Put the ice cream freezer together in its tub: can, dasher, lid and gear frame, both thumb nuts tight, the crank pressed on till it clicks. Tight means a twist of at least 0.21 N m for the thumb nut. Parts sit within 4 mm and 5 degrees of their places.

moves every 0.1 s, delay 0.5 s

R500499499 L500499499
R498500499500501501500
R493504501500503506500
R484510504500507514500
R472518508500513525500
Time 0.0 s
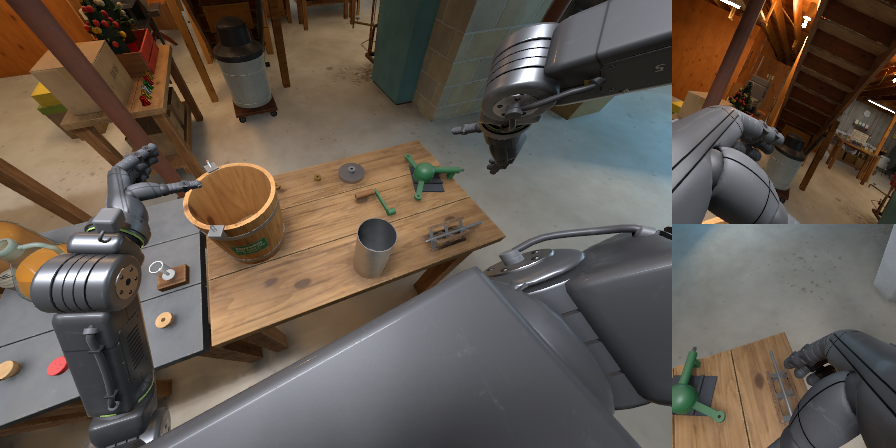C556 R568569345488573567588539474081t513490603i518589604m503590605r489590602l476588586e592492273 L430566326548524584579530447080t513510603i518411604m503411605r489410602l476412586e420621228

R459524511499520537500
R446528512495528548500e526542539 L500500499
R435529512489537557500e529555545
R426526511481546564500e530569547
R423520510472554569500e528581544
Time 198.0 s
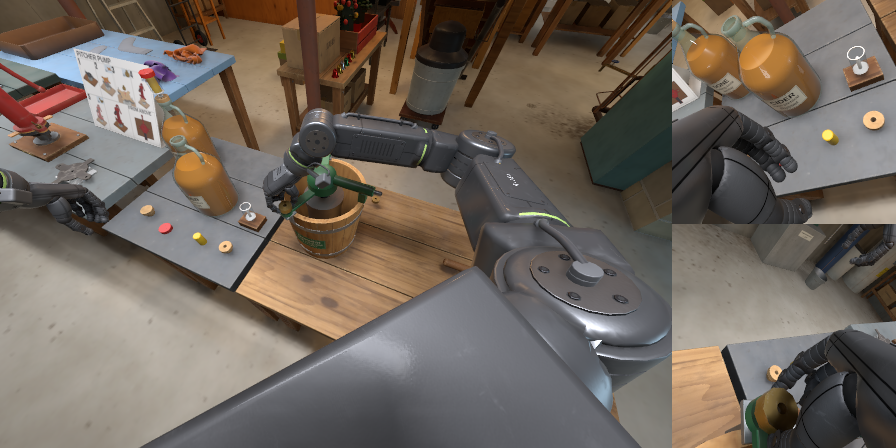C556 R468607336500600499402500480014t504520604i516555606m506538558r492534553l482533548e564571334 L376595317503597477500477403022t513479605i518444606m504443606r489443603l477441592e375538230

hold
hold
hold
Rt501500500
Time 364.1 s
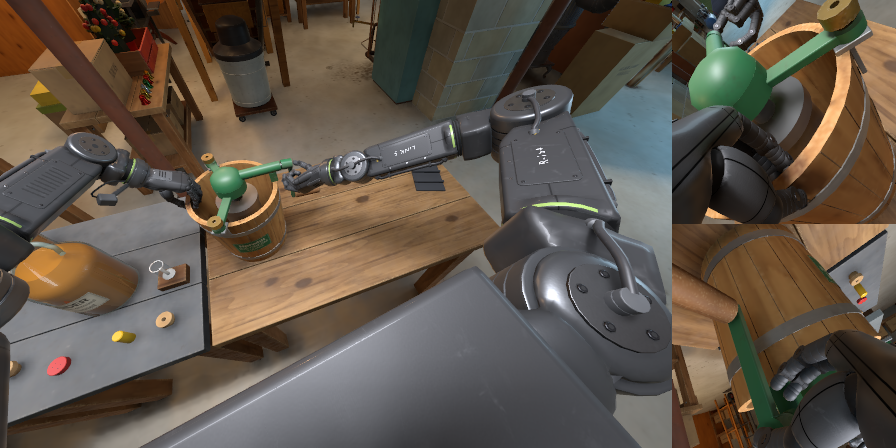C556 R470607368428503570447562442031t513518605i520561605m505561605r492534555l482532550e575554332 L404617346500600500407500464006t513471604i518453605m504452605r490449602l477448591e394560268

hold
hold
hold
R498498498
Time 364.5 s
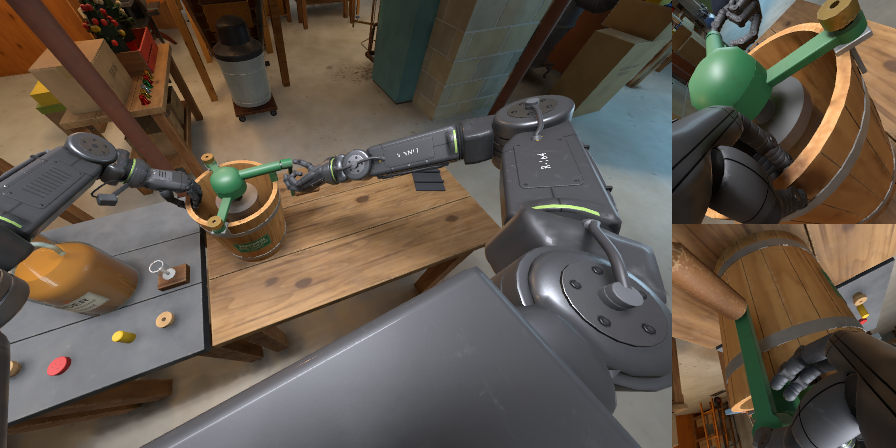C556 R470607368425500566452568445031t513518605i520561605m505561605r492534555l482532550e576556331 L404617346500600500407500464006t513471604i518453605m504452605r490449602l477448591e394560268

Ll501504499
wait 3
R498499498
R497499497
R495499496
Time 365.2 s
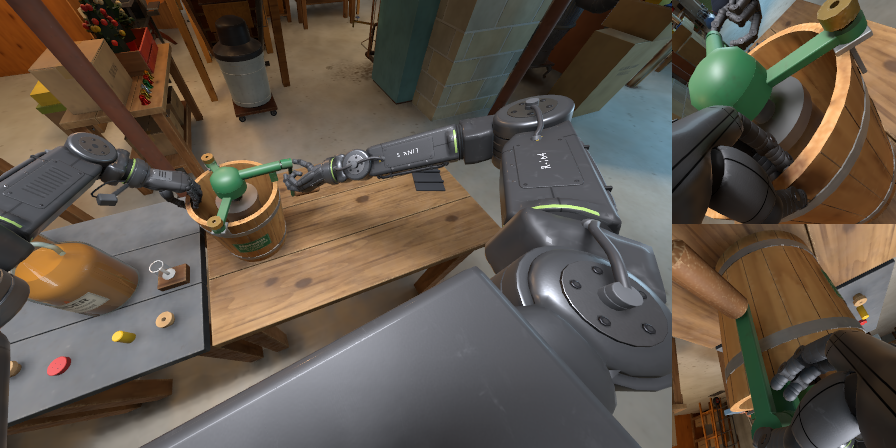C556 R470607368424500566452568445031t513518605i520561605m505561605r492534555l482532550e576555331 L404617346500600500407500464006t513471604i518453605m504452605r490449602l477448591e394560268

R494499496
R493499496
R493499496
R492499496t498502499
R491499496t497504499
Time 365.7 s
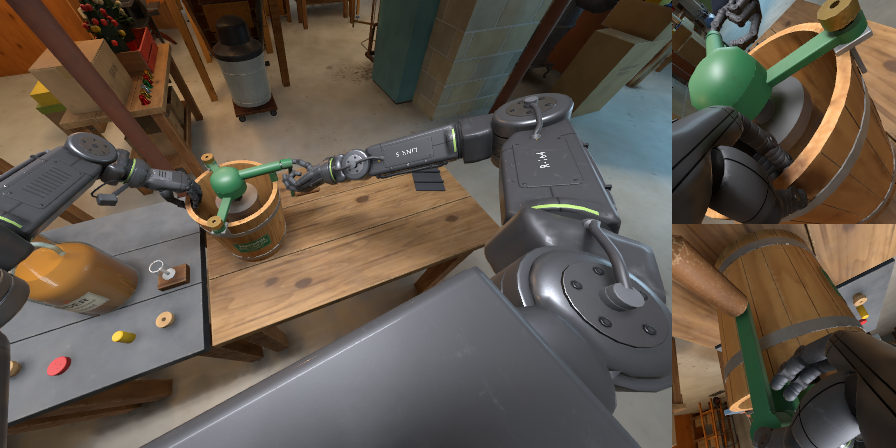C556 R469607368424500566452568445031t513517605i520561605m505561605r492534555l482532550e575555332 L404617346500600500407500464006t513471604i518453605m504452605r490449602l477448591e394560268

R491499496
R490499495t495508499
R490498495t494510499
R489498495t493512499
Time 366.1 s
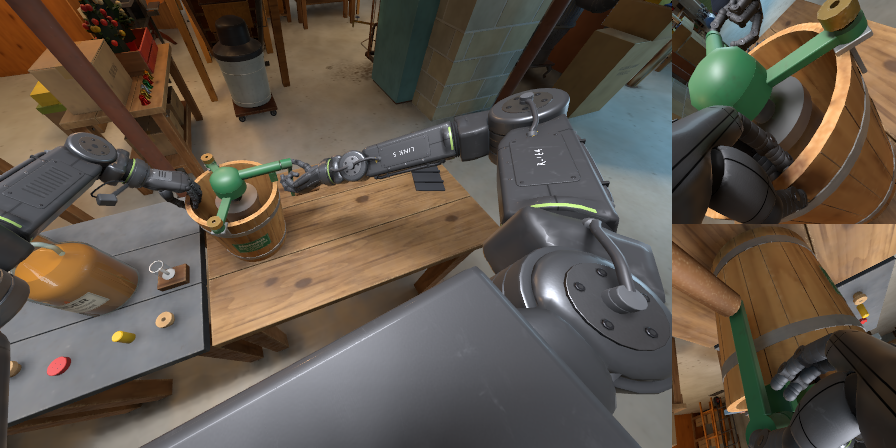C556 R467607367425500566451568445035t515514605i520561605m505561605r492534555l482532550e573554332 L404617346500600500407500464006t513472604i518453605m504452605r490449602l477448591e394560268

Rt492514498
Rt490516498
R491498497t489519498
Rt489521497
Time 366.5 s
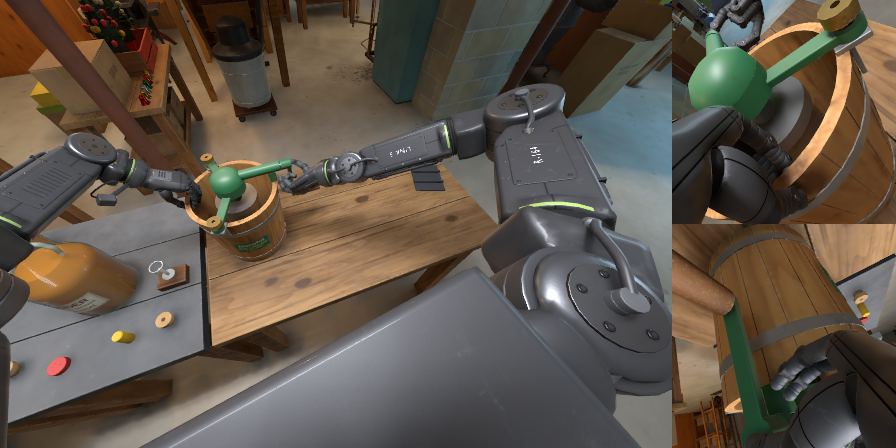C556 R466607366425499566451567445039t517510605i520561605m505561605r492534555l482532550e571552333 L403617346500600500407500464006t513472604i518453605m504452605r490450602l477448591e394560268

Rt488522497 Lr500504499l500502500
Rt487524496
Rt487526495
R494498496t486527494
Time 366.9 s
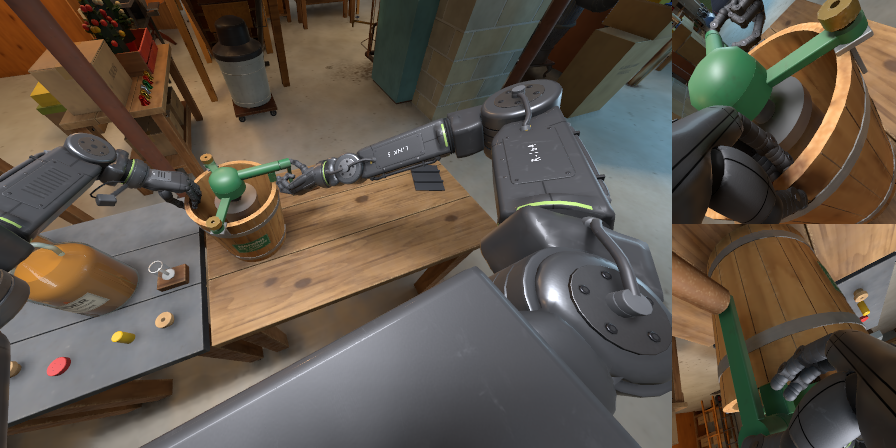C556 R465607366425499567450567445040t518509605i520561605m505561605r492534555l482532550e570552333 L403617346500600500407500464006t513472604i518453605m504453605r490450602l477449591e393560268

R497498496t486528494
R500498495t486529493
R503498495t486529492 Lt502464479i499516492m500508496r500504499l500503499
R504499495t487528491 Lt500478491i500509496m500505498r500502499l500501500
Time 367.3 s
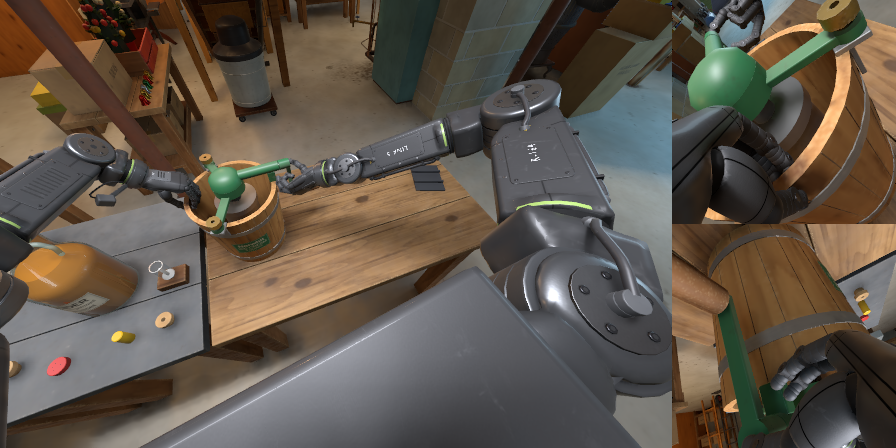C556 R465607366426499567450567445039t517510605i520561605m505561605r492534555l482532550e570552333 L403617346500600500407500464006t513472604i518454605m504453605r490450602l477449591e393560268

R505499494t488527491 Lt500498500i500501500m500501500r500501500l500500501
R504499494 Lt500501500i500499500m500499500r500499500l500499500
R502499494 Li500498500m500498500r500498500l500498500
Rt493520492 Lt500500499i500497500m500497500r500497500l500497500
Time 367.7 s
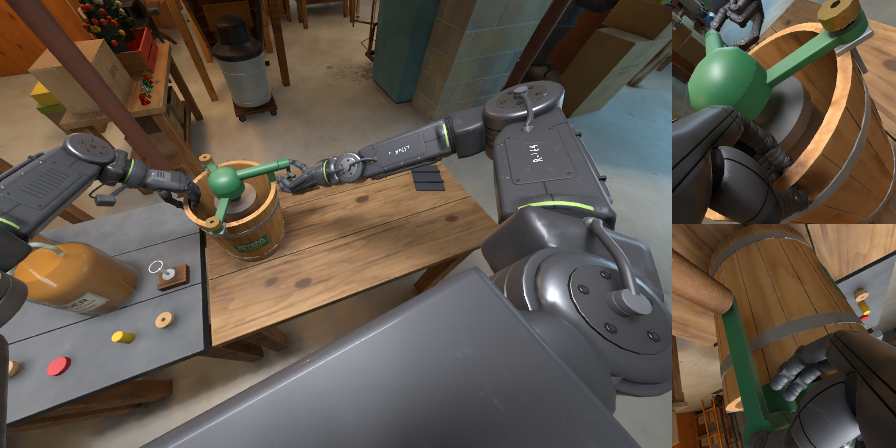C556 R466607366425499567450567445034t514515605i520561605m505561605r492534555l482532550e572552333 L403617345500600500407500464006t513473604i517454605m504453605r490450602l477449591e394560268

Rt495518493 Lt500500499i500496500m500497500r500496500l500496500
Rt496516494 Lt500505499i500491500m500491500r500492500l500493500
Rt496515494 Lt499511500i500486501m500486500r500488500l499488500
Rt497514495 Lt499512500i500486501m500487500r500490500l499489500
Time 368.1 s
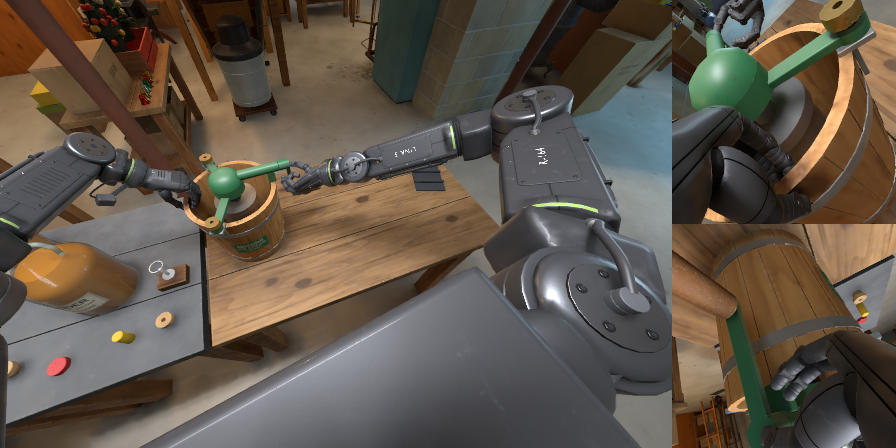C556 R469607366425500566451567445026t508523604i520561605m505561605r492534555l482532550e574553331 L403616346500600500407500464011t513477605i518453605m504452605r489449602l477448592e393560268

Rt497513495 Lt500506500r500493500
Rt498512496 Lt500501500r500497500l500497500
Rt498511497 L498499496
Rt499510497
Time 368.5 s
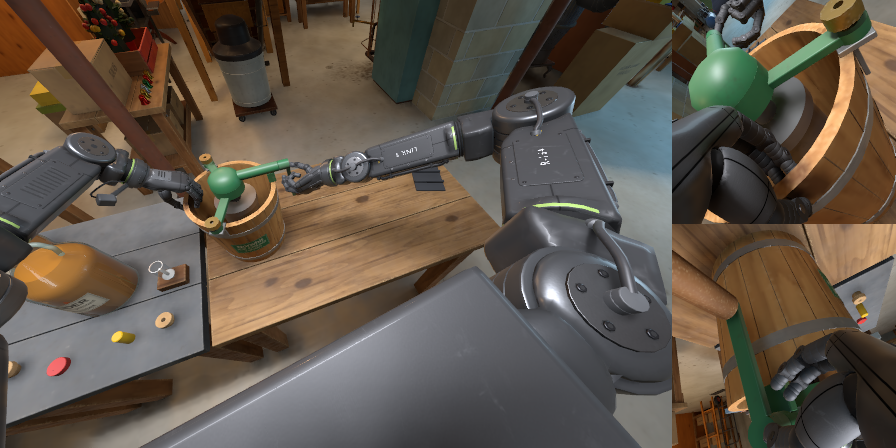C556 R469607366425500566451567445025t508524603i520561605m505561605r492534555l482532550e575553331 L403616346500600500407500464026t513482604i518444605m504443605r489441602l477440592e394560268

Rt499509497
Rt499508498
Rt500508498
Rt500507498
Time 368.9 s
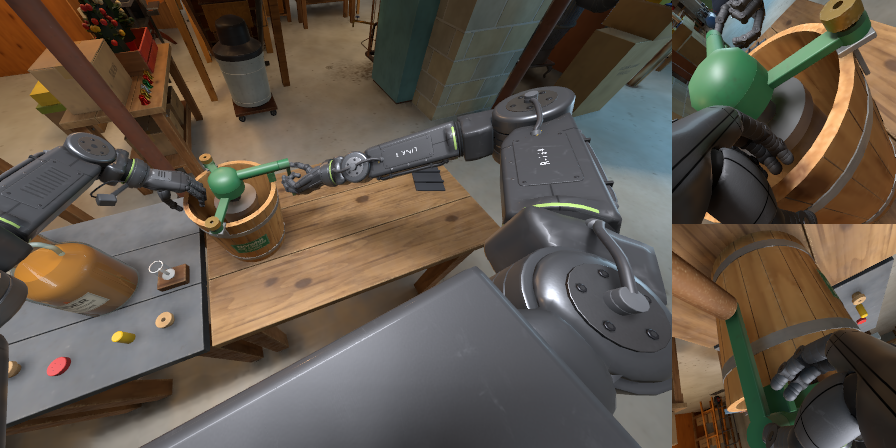C556 R469607366425500566451567445026t509523603i520561605m505561605r492534555l482532550e575553332 L403616346500600500407500464040t513488604i518435606m504435605r489434602l477432592e394560268

R498499496t500506498
R502500489t500505499 L500492498
R507499480t500505499 L500483498
R515498472t500504499 L500474498
R523494468t501499500 L500468497
R535486475t501494501 L500464498
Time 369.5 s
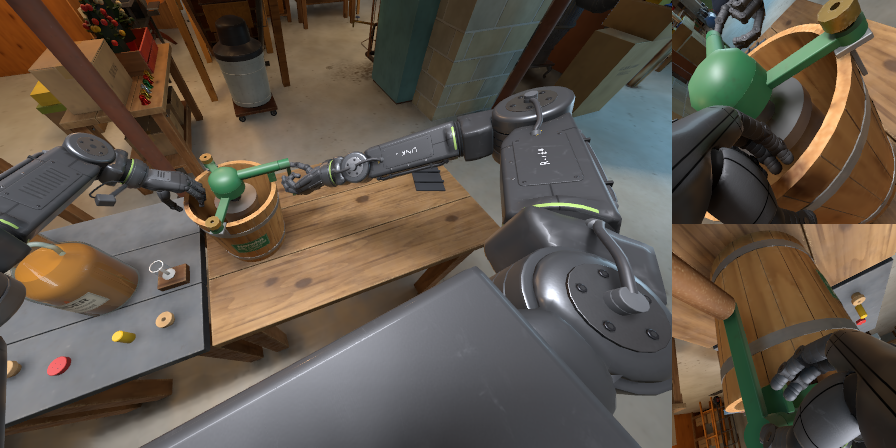C556 R469607366425500566451568445027t510522604i520561605m505561605r492534555l482532550e575553332 L403616346500600500407500464040t513487604i518435606m504435605r489434602l477432592e394560268

R545477485499500501500t501493502 L501461498
R548469502494503503500 L498454496500499500500e497477496
R548464516489506506500 L494449492501497499500e492473490
R543462528485508508500 L484459481503491496500
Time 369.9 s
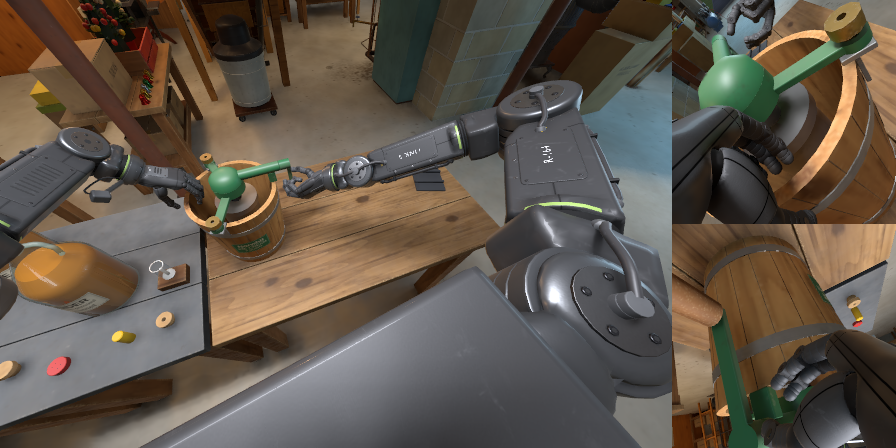C556 R472607360425500566452568445023t511525603i520561605m505561605r492534555l482532550e578549330 L403611345500600500407500463040t513487604i518435606m504435605r489434602l477432592e393557267

R539462534482510509500 L473478470505485494500
R535462537481511510500 L464495461507481492500
R531462538480511511500 L460504457507479491500
R530464537480511511500 L460507456508479491500
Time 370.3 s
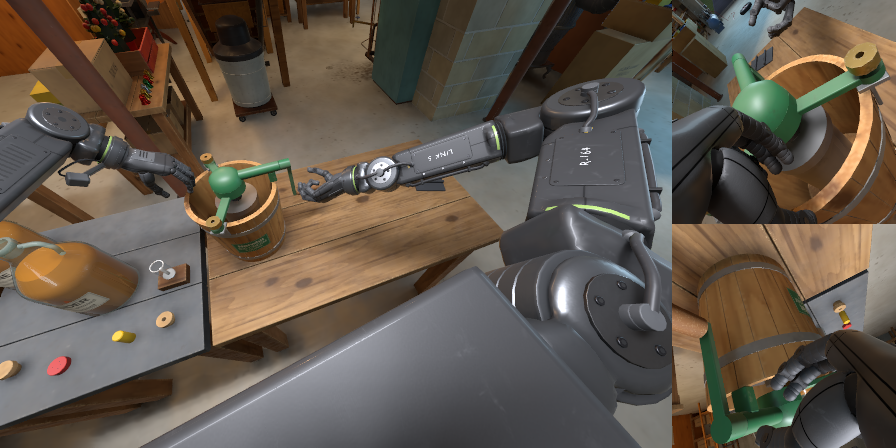C556 R485600357426501567450565443030t512518605i520561605m505561605r492534555l482532550e594549320 L403599345500600500407500463040t513487604i518435606m504435605r489434602l477432592e391550265

R529466536481510511500 L461508456507479491500e478509436
R525471530485509509500 L463508458507480492500
R519478523489507507500 L465508461507481492500
R511487513493504504500 L471507468506484493500
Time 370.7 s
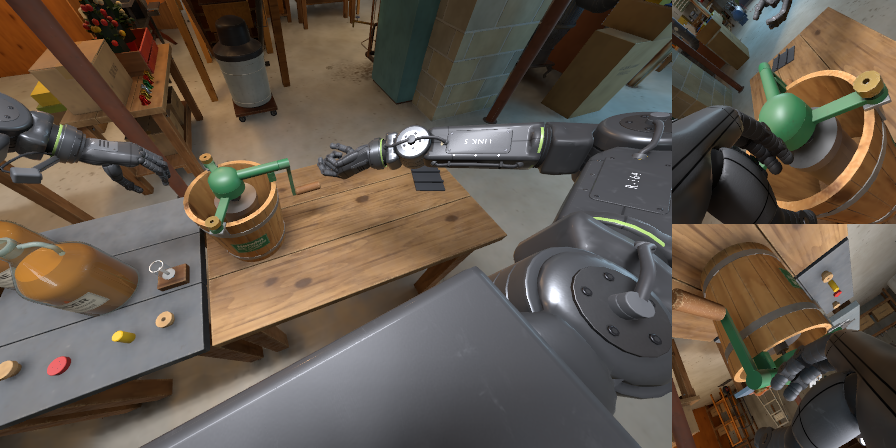C556 R498589368433508574438548438031t512518605i520561605m505561605r492534555l482532550e602552312 L395591337505600506414508449040t513487604i518435606m504435605r489434602l477432592e380549249

R505493506 L478505475504488495500
L487503485
L494501492
hold
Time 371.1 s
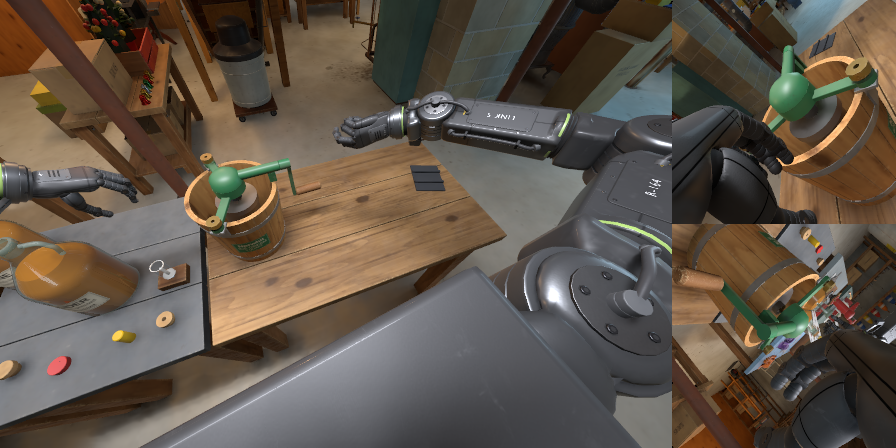C556 R507579379439516578427528437031t512518605i520561605m505561605r492534555l482532550e604551311 L383594324512598517429520432040t513487604i518435606m504435605r489434602l477432592e374552228

hold
hold
hold
hold
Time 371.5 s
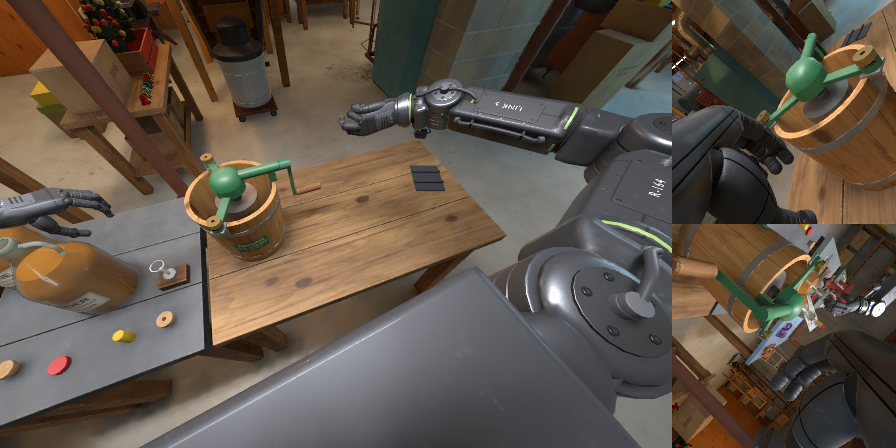C556 R509577382441518578425523438031t512518605i520561605m505561605r492534555l482532550e604551311 L376596317514596523440527425040t513487604i518435606m504435605r489434602l477432592e373554220

R502500499 L502500500
L502500501
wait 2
L501499499
hold
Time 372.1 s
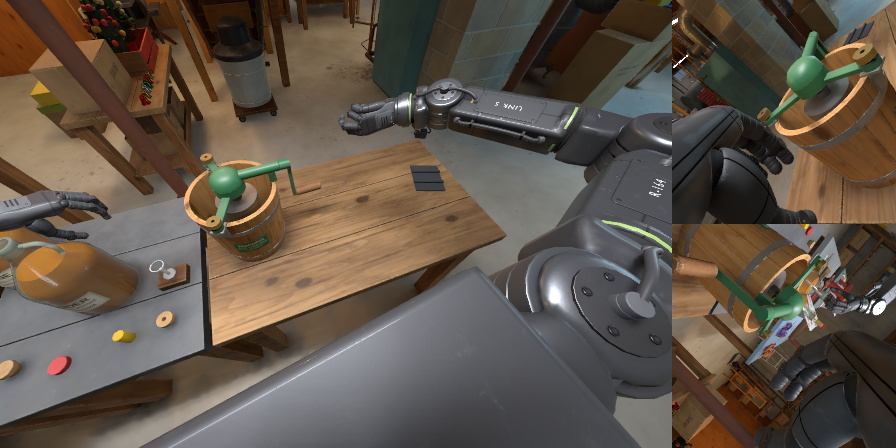C556 R509577382441518579425523438031t512518605i520561605m505561605r492534555l482532550e604551311 L375596317514596523440527425040t513487604i518435606m504435605r489434602l477432592e373554220

hold
hold
hold
hold
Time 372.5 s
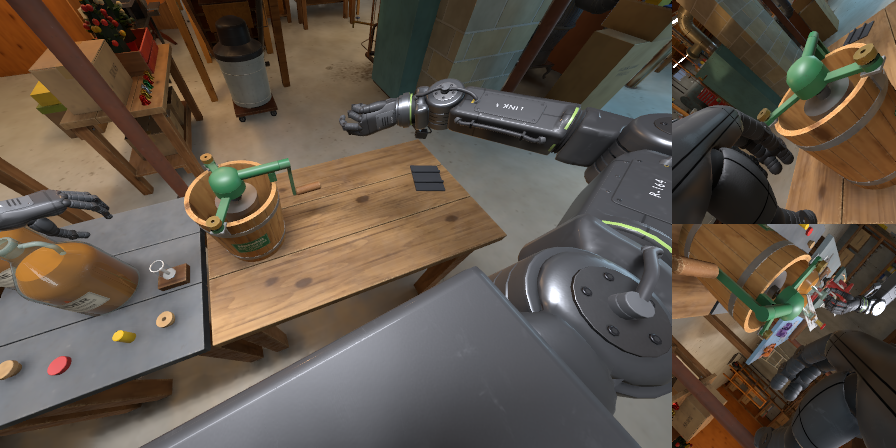C556 R509577382441518579425523438031t512518605i520561605m505561605r492534555l482532550e604551311 L376596317514596523440527425040t513487604i518435606m504435605r489434602l477432592e373554220

hold
hold
hold
hold
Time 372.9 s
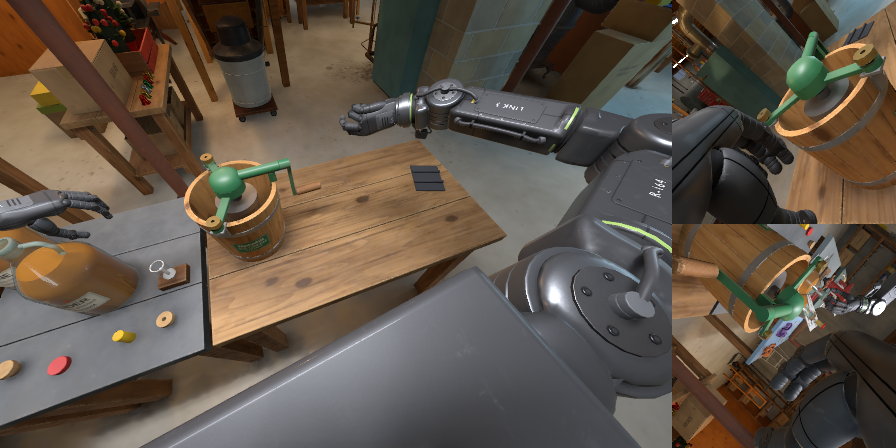C556 R509577382441518579425523438031t512518605i520561605m505561605r492534555l482532550e604551311 L376596317514596523440527425040t513487604i518435606m504435605r489434602l477432592e373554220

hold
hold
hold
hold
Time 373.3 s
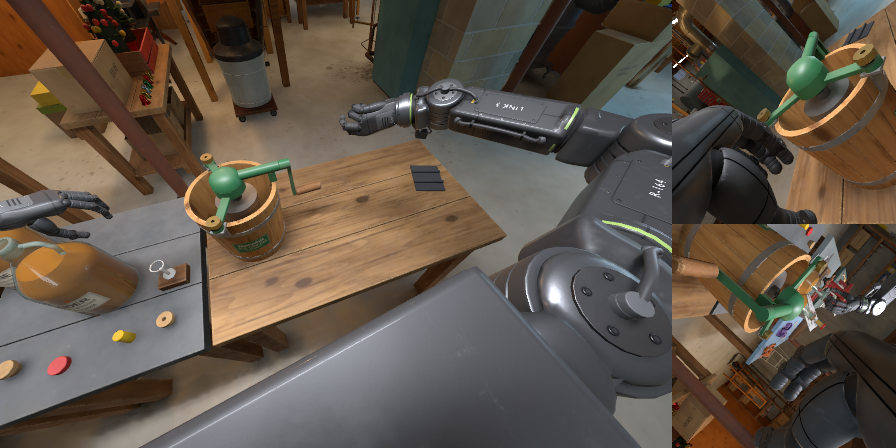C556 R509577382441518579425523438031t512518605i520561605m505561605r492534555l482532550e604551311 L376596317514596523440527425040t513487604i518435606m504435605r489434602l477432592e373554220

done
